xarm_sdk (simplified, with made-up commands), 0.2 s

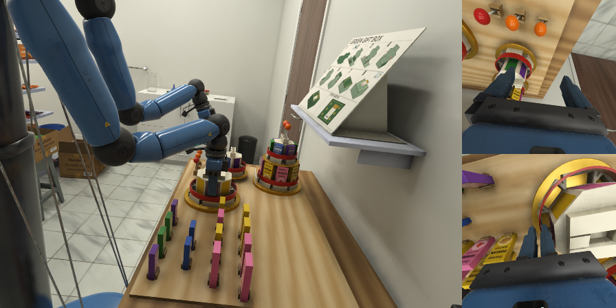R 470 30 88, 1 0 -100, 20 98 0, 12. L 507 438 166, 40 -8 -91, 20 98 0, 92. Base. Camera 339 -821 523, 20 92 -33, 98 -17 11
right.set_servo_cartesian([469.6, 29.5, 87.8, 179.8, 0.6, 168.6])
right.set_gripper_position(111)
left.set_servo_cartesian([507.1, 437.7, 165.5, 179.9, 23.9, 168.7])
left.set_gripper_position(836)
base.move(0.0, 0.0, 0.0)

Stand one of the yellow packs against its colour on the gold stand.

right.set_servo_cartesian([470.6, 7.5, 122.8, 179.8, 0.5, 168.7])
right.set_gripper_position(464)
left.set_servo_cartesian([506.8, 437.7, 165.7, 179.9, 23.9, 168.7])
base.move(-0.1, -0.1, 0.0)
